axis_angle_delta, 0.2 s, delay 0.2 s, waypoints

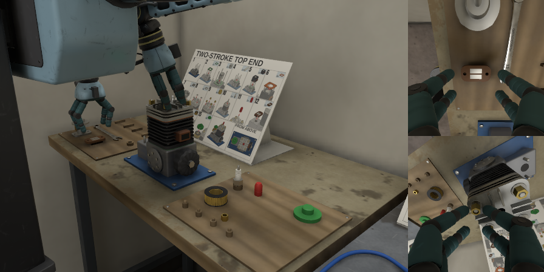R 345 11 195, 25 -19 -95, 60 80 0, 19, tips 18 -17 131, 19 17 131, -19 18 131, -19 -18 131. L 359 360 62, 0 0 -100, 98 -21 0, 64, tips 18 40 131, 19 -40 131, -19 -40 131, -19 40 131. Base. Camera -278 -561 412, 74 57 -34, 61 -79 0

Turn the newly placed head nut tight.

right position: 0.0 0.0 0.0; rotation: 0.25 0.20 -0.95 0.5; gripper: 0.9; thumb: 0.0 0.5 0.0; index: 0.0 -0.5 0.0; middle: 0.0 -0.5 0.0; ring: 0.0 0.4 0.0
left position: -0.1 0.1 0.0; rotation: 0.03 0.31 -0.95 0.9; gripper: 6.4; thumb: 0.0 0.0 0.0; index: 0.0 0.0 0.0; middle: 0.0 0.0 0.0; ring: 0.0 0.0 0.0
base: 0.1 0.0 0.0
